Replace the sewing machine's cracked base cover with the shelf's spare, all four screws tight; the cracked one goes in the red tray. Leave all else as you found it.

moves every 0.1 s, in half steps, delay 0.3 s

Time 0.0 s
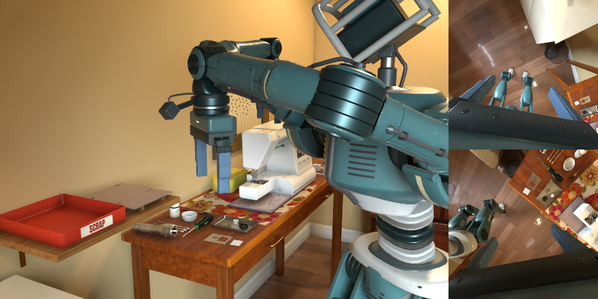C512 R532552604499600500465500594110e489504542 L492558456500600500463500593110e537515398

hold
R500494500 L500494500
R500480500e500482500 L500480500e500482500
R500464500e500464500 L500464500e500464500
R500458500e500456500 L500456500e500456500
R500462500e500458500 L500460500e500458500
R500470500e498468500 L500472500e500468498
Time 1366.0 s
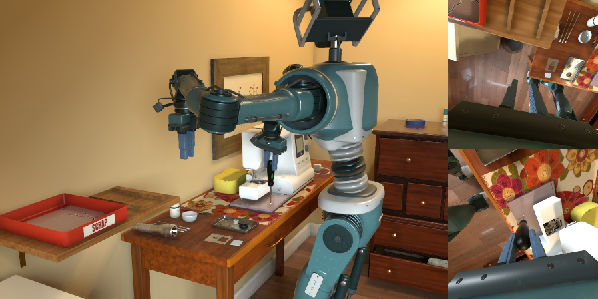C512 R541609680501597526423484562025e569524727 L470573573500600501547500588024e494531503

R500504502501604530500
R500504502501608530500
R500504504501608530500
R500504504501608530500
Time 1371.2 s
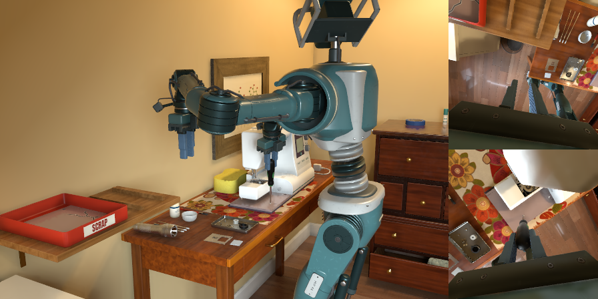C512 R541609680501597526569481570025e574534729 L470573573500600501547500588024e494531503

R500500498497394472500
R500500498499394470500
R500500498499394470500e483474488
R500500498500402474500
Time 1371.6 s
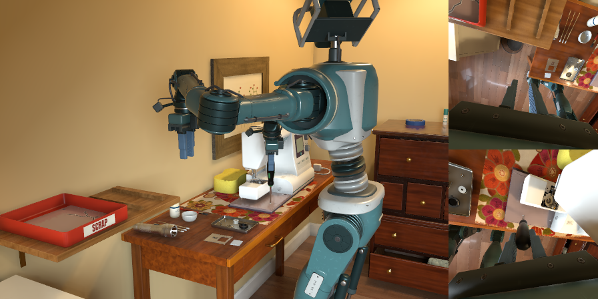C512 R541609680501597526483475595025e571528728 L470573573500600501547500588024e494531503

R502502500501438484500
R500506502499478494500
hold
R500504502500500500500
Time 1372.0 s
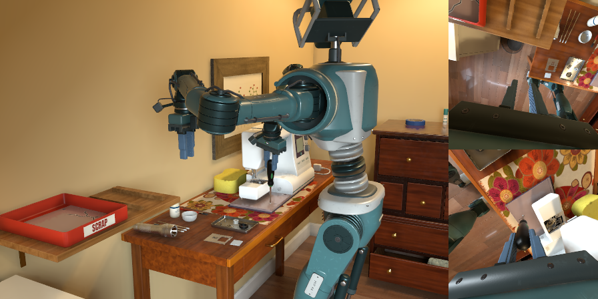C512 R541609680501597526426483565025e569524727 L470573573500600501547500588024e494531503

hold
hold
R500504502501546512500
R500504502500590526500
R500504502501606530500
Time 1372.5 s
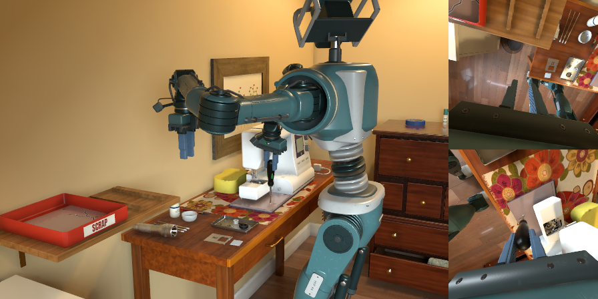C512 R541609680501597526423484562025e569524727 L470573573500600501547500588024e494531503

R500504504501608530500
R500504504501610530500
R500504504501608530500e513518509
R502504504501608528500
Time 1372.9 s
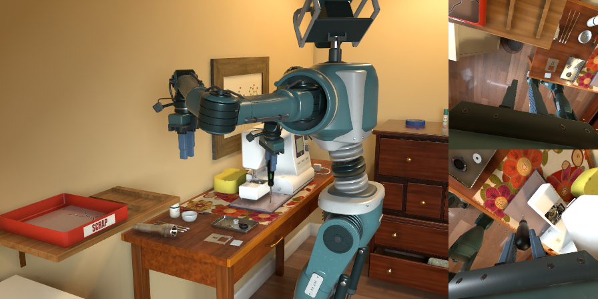C512 R541609680501596526476474594025e571529728 L470573573500600501547500588024e494531503

R502504504501608528500
R502504504501608530500
R502504502501610530500
R502506502501610530500
